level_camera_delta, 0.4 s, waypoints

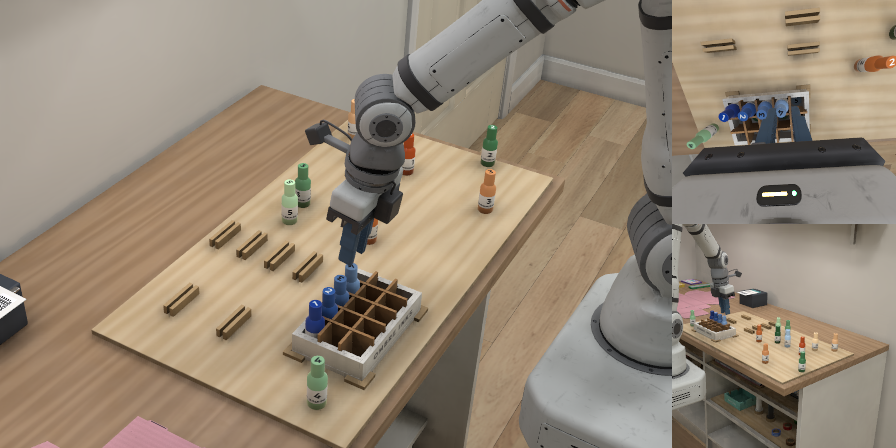R 47 778 1046, -13 99 8, 51 0 86, 21. Camera 894, 2 58 82, 100 -3 0

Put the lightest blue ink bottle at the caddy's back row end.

R522479654495500492515
